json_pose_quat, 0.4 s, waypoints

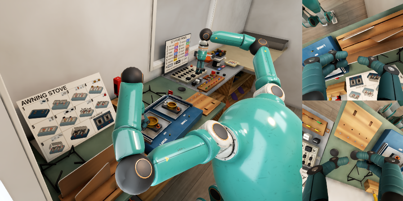R 536 -274 223, 0 1 -100, -64 76 0, 15, tips 0 -17 129, 12 16 130, -12 16 130. L 331 391 225, 0 0 -100, 25 97 0, 20, tips 0 19 129, 12 -18 131, -12 -18 131. Base. Camera -137 725 752, 62 -56 -55, -64 -76 5
{"right": {"position": [0.536, -0.274, 0.223], "rotation": [0.003, -0.343, 0.939, 0.002], "gripper": 0.015, "thumb": [0.000, -0.017, 0.129], "index": [0.012, 0.016, 0.130], "middle": [-0.012, 0.016, 0.130]}, "left": {"position": [0.331, 0.391, 0.225], "rotation": [0.001, 0.127, 0.992, -0.001], "gripper": 0.020, "thumb": [0.000, 0.019, 0.129], "index": [0.012, -0.018, 0.131], "middle": [-0.012, -0.018, 0.131]}, "base": [0.000, 0.000, 0.000]}

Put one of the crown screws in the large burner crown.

{"right": {"position": [0.546, -0.330, 0.086], "rotation": [0.004, -0.334, 0.943, -0.002]}, "left": {"position": [0.331, 0.391, 0.224], "gripper": 0.021, "index": [0.012, -0.019, 0.131], "middle": [-0.012, -0.019, 0.131]}}
